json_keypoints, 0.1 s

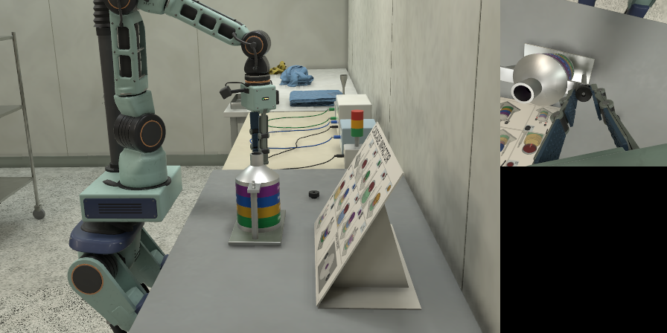R 363 -74 1029, 0 -1 -100, -45 89 -1, 29. Base. Camera 501 -1590 1442, -10 95 -28, 99 10 -4
{"arm": {"points": [362.5, -72.7, 1149.3, 373.7, -96.2, 1029.6, 351.6, -52.4, 1029.0]}, "base": [0.0, 0.0, 0.000]}

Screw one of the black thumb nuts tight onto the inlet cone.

{"arm": {"points": [363.4, -73.1, 1148.3, 377.9, -100.3, 1028.5, 347.5, -48.3, 1028.1]}}
